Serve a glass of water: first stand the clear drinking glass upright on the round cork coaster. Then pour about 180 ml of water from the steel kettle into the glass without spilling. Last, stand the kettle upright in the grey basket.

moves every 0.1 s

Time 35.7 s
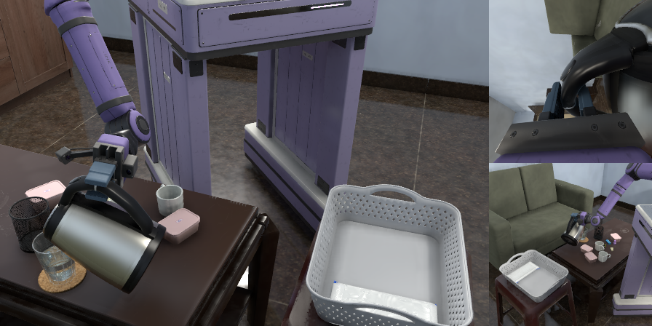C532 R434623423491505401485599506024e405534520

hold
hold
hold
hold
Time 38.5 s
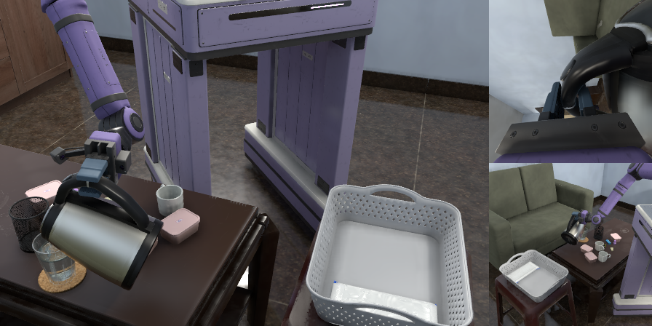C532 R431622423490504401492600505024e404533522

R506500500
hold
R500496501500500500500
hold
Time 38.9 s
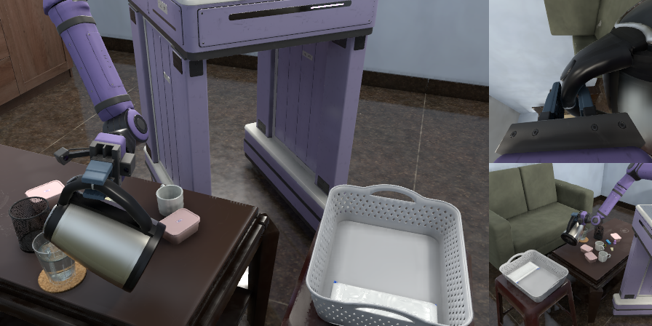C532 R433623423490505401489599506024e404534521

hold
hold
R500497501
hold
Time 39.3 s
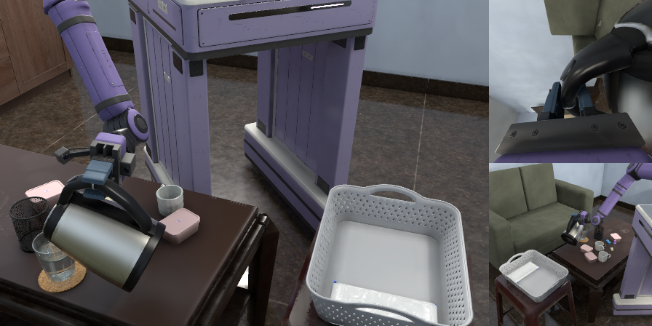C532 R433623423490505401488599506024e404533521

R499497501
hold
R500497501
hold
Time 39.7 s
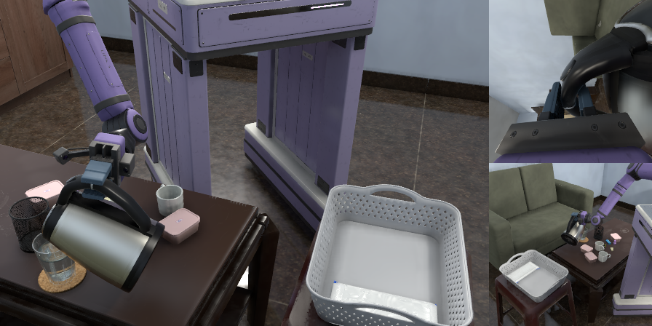C532 R433623423490505401488599506024e404533521

hold
hold
hold
hold
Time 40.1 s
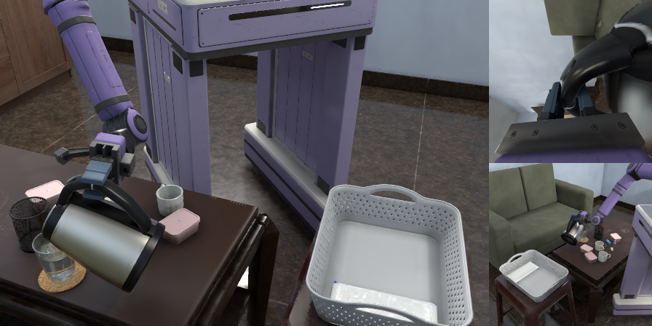C532 R433623423490505401488599506024e404534521

hold
hold
hold
hold
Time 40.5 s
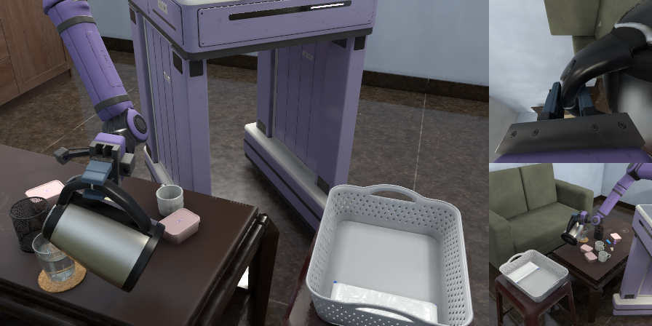C532 R433623423490505401488599506024e404534521

hold
hold
hold
hold
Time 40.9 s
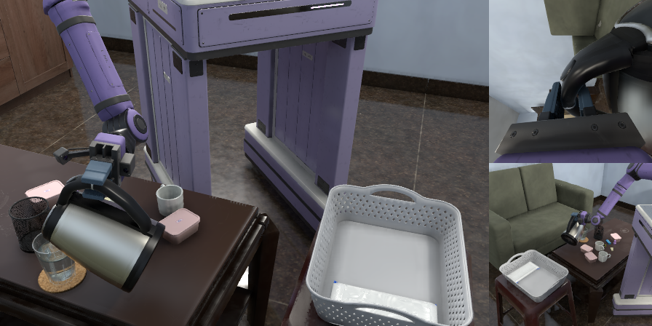C532 R433623423490505401488599506024e404534521

hold
hold
hold
hold
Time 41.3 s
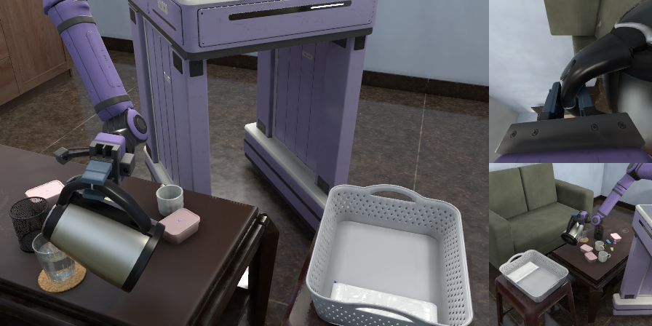C532 R433623423490505401488599506024e404534521

hold
R506493500500500504500
R513489499501499509500
R521484498502498513500
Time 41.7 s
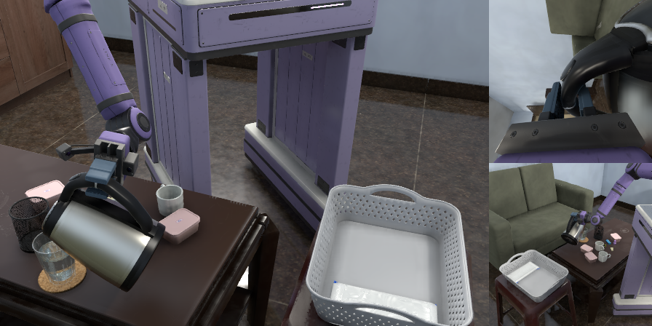C532 R436621423490505401481598507024e405531519

R528482499501497515500
R539481500500494515500
R547481502499491515500
R550482504498489515500
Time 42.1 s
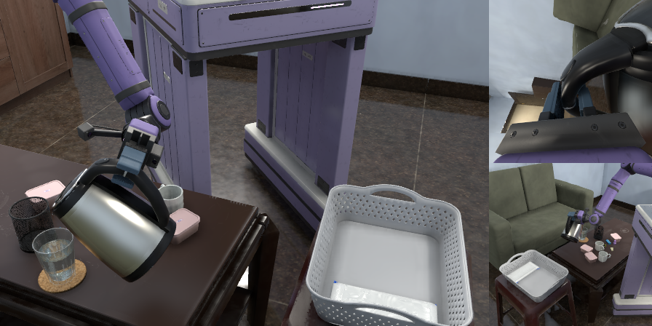C532 R451615422497506400457590506024e411523510

R551483505497489515500
R552482506497488515500
R552482506498488514500
R552483506498488515500e522485477
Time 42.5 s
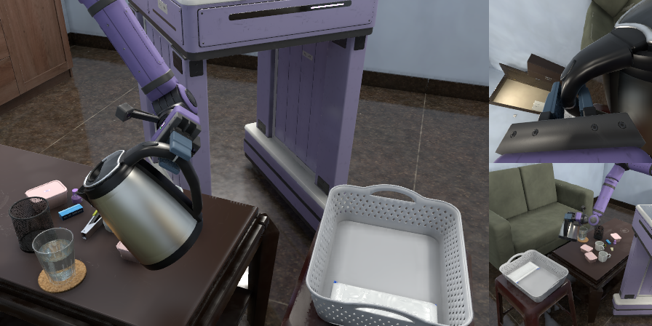C532 R473608425513504401439579495024e419517500

R552483505498488516500e524484477
R551483505497489516500
R552483506497488516500
R552484506498488515500
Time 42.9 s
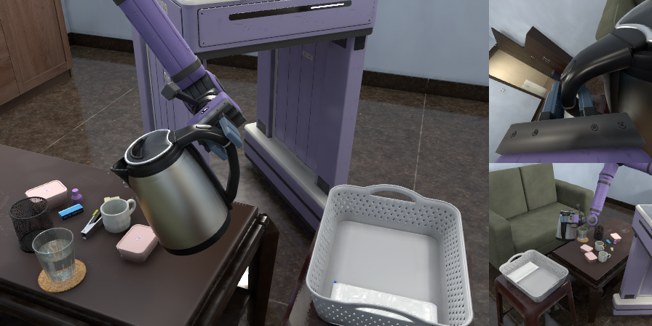C532 R493603427526506404426565484024e430509490

R552483506498488516500
R552484507497487516500
R551486508496487515500
R551488508496486514500
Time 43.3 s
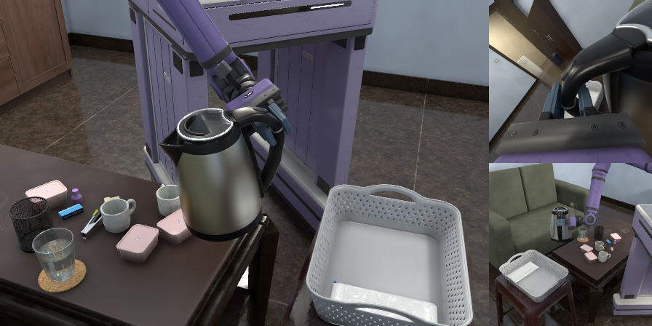C532 R518597430544511411418546465024e445500481

R550491510496485514500
R549493512495483512500
R546496513495483510500e530492488
R543498513495482508500
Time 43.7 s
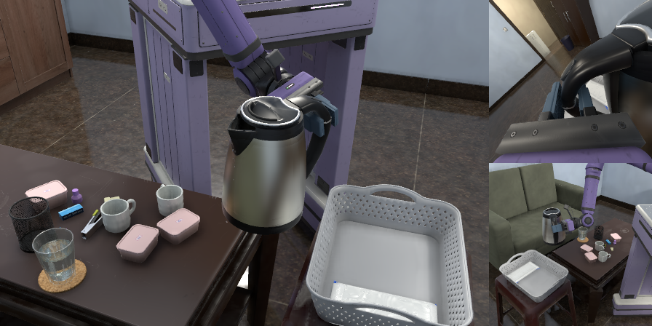C532 R540595434563514423424533444024e459496475

R541499514495482506500
R540501515495482505500
R540502516495482505500
R539502515494482505500
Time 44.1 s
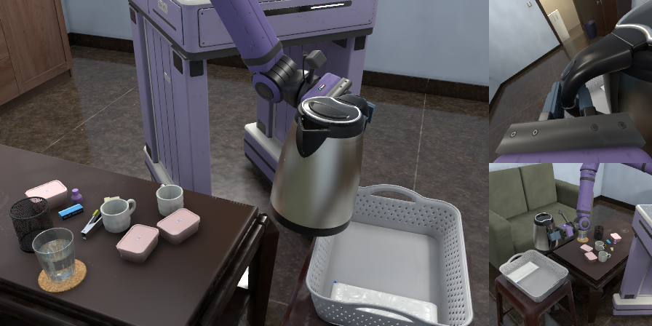C532 R556596439579514440439528426024e470496471

R539501515494482505500
R539501515494482504500
R539502515494482504500
R536502514494483504500
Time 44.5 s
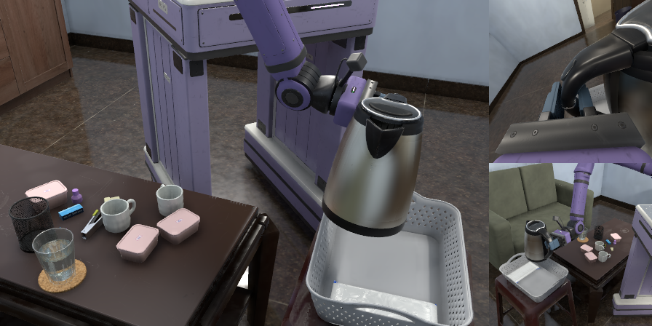C532 R575599447593515467464523409024e482497468

R532501513493485504500
R524500510494488503500
R517499508495492502500
R508498504495496501500
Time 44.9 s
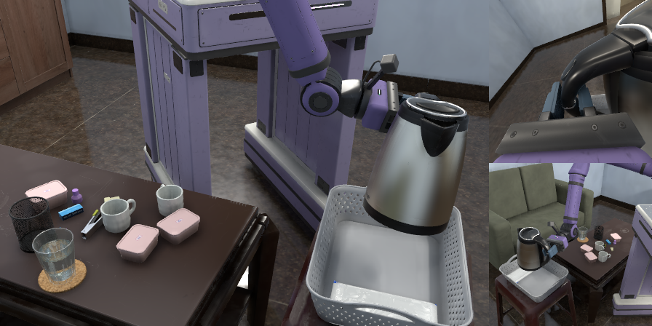C532 R586600451597517484481519404024e492497466

hold
hold
R500497500495501501500
hold
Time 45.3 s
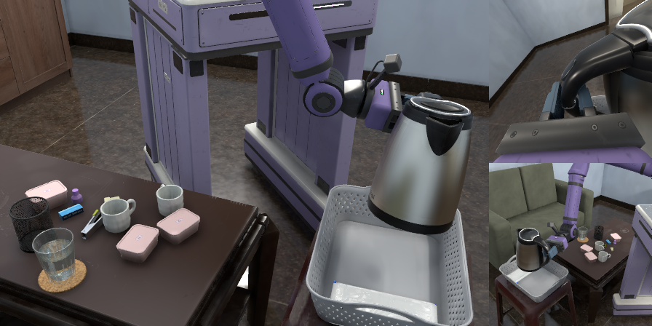C532 R587600452597517486483518403024e493497466

R500497500495500501500
hold
R500499501
R500506502499500499500
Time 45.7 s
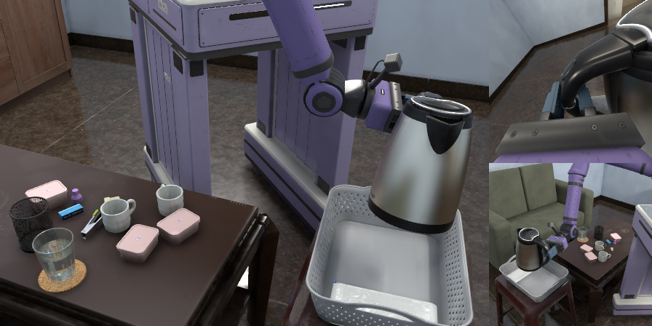C532 R587600452597517485483517403024e493497466

R501514503502500497500
R502524504506501496500
R502532505507501496500
R501537504504501498500
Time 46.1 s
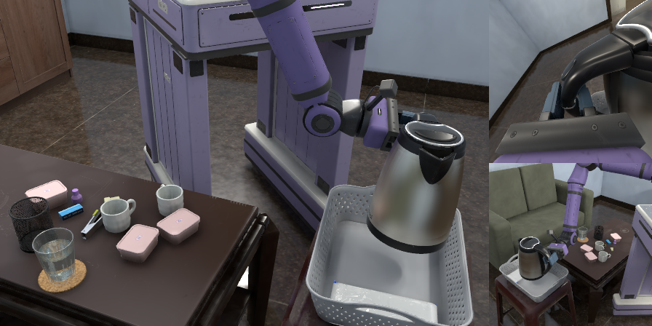C532 R588611453598513487484531406024e494510465

R500537502
R500533501
R500528501
R500518501
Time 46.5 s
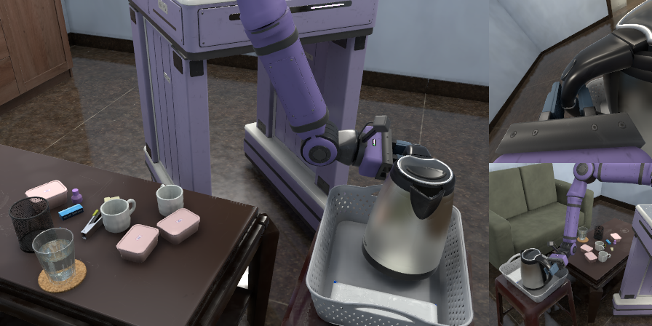C532 R588627453598512487484533407024e496525465

R499511501
R499508502
R499507502497500500500
hold
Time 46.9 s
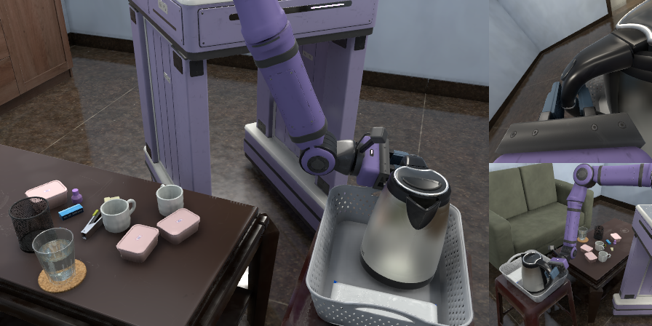C532 R588632454598512487484532407024e496530465

hold
hold
R498499500499500500500
R495500499503500497517
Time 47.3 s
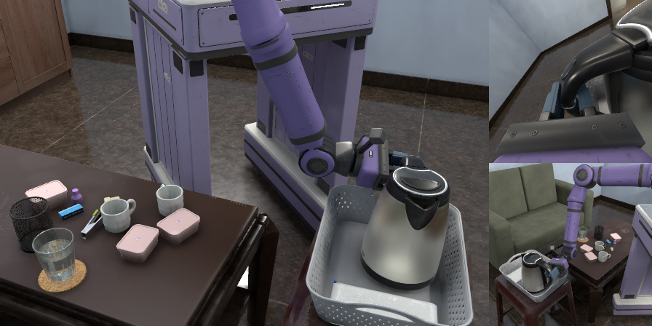C532 R587632454599510487484533407024e496531465

hold
R499501501
hold
R499499501
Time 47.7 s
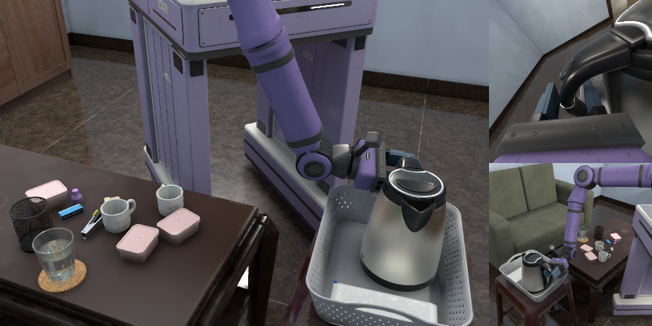C532 R586633453599509487485535408041e495532465

R491498502500500500500
R481497503
R474497504
R469495505500500500520
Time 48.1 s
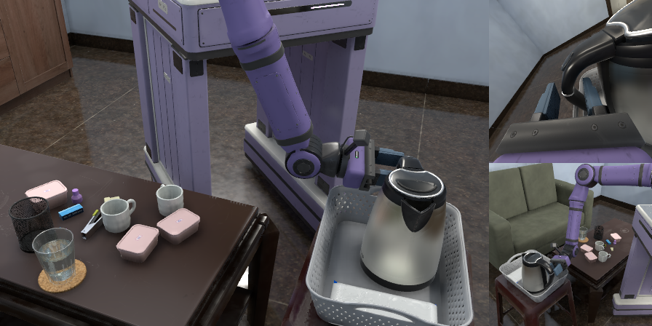C532 R581632454599509487485535408041e490530466

R466487506
R465479505500500500531
R468476505
R473476505500500500512
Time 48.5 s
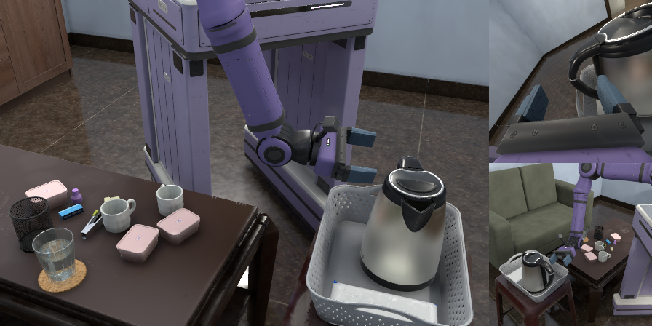C532 R565625456599509487485535408084e480522466

R479480504
R486486503
R493492502
hold
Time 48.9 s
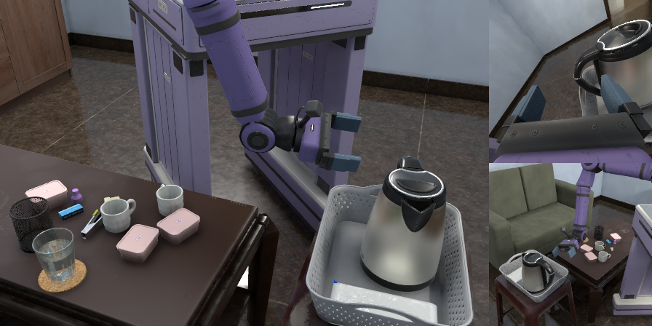C532 R558619457599509487484535408094e475515468

hold
hold
hold
hold
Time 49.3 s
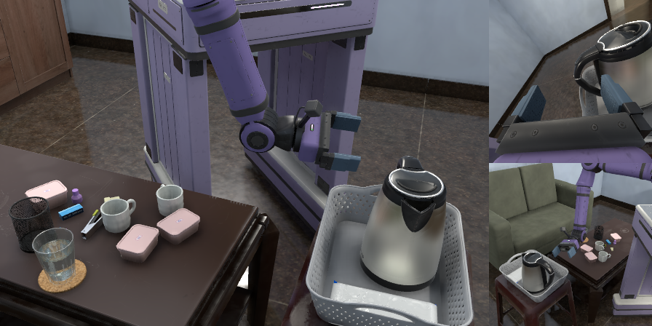C532 R558619457599509487485535408094e475515467

hold
R502500501
hold
hold
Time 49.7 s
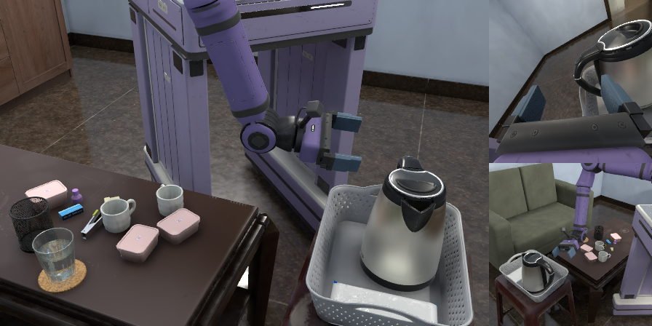C532 R558619457599509487485535408094e475515467

hold
hold
hold
hold
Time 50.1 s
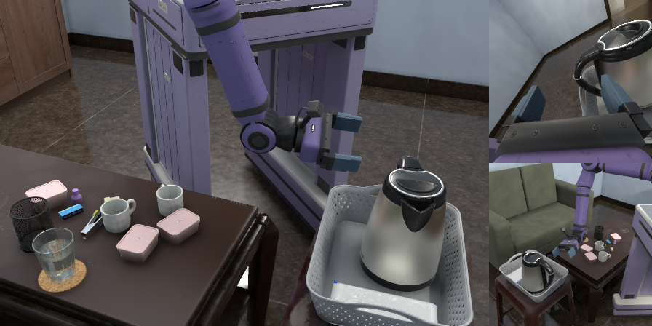C532 R558619457599509487485535408094e475515467

hold
hold
hold
hold
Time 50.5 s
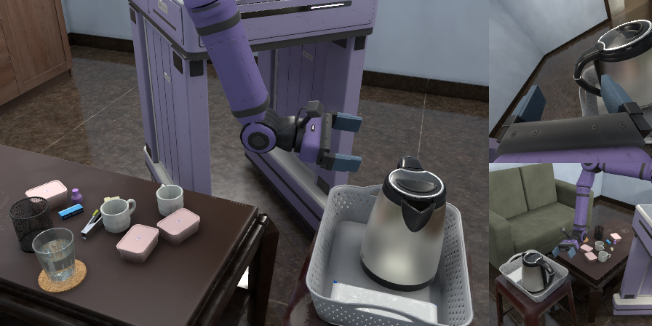C532 R558619457599509487485535408094e475515467

hold
hold
hold
hold
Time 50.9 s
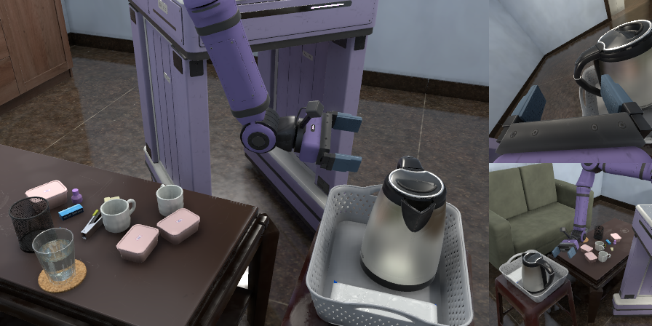C532 R558619457599509487485535408094e475515467

done
